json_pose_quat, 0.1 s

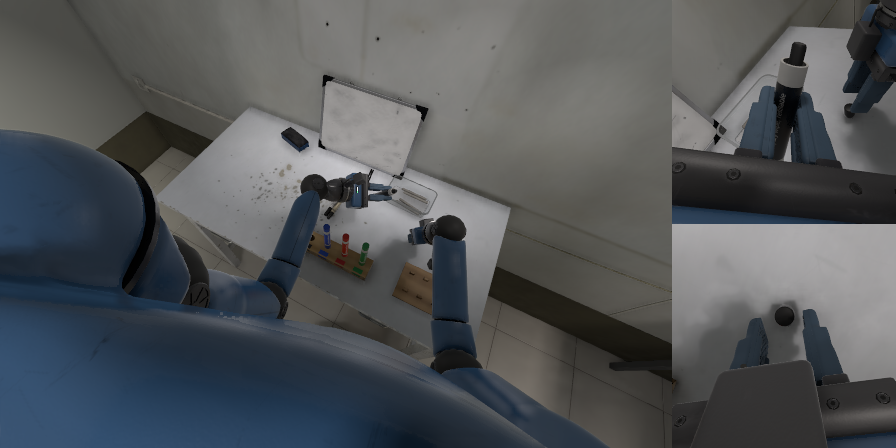R 559 -60 804, 32 19 -93, 52 -85 0, 34. L 585 79 940, 52 -79 -33, -82 -36 -44, 19. Base. Camera 90 26 1604, 45 19 -87, 40 -92 0
{"right": {"position": [0.559, -0.060, 0.804], "rotation": [0.051, -0.945, -0.267, -0.182], "gripper": 0.034}, "left": {"position": [0.585, 0.079, 0.940], "rotation": [0.145, 0.603, -0.548, 0.561], "gripper": 0.019}, "base": [0.000, 0.000, 0.000]}

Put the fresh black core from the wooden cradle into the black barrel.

{"right": {"position": [0.562, -0.059, 0.788]}, "left": {"gripper": 0.000}}
